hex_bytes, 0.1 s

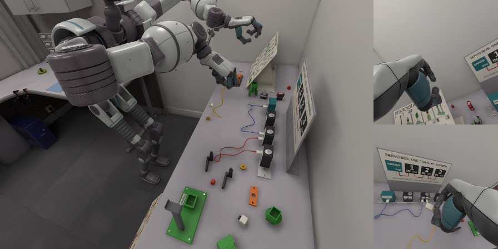R 132 429 700, 17 97 16, 67 1 -74, 0, tips 24 48 133, 28 66 135, 9 54 86. L 340 363 1057, 56 82 -14, -79 58 20, 8, tips 24 -38 133, 26 -78 135, 8 -54 93. Base. Camera 1483, -7 67 74, 99 11 0

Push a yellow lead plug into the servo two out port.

7768A28A97E97BA8F2FFF800800800800800800800800800800800800800800800EF9800800800800800800800800800800800800
